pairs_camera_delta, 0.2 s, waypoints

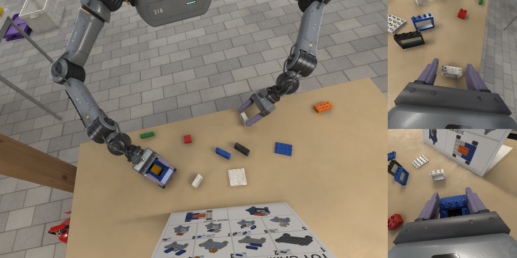R -110 179 756, 78 60 20, -52 79 -33, 62. L 221 -53 844, -64 58 51, -34 -80 49, 65. Camera 785, -15 -47 -87

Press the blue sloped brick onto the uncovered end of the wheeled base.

R: position x=-1 y=+1 z=+2 rotation rx=+0.3 ry=-0.4 rz=+0.2 grip=-10 | L: position x=+0 y=-2 z=+2 rotation rx=+0.1 ry=+0.0 rz=+0.0
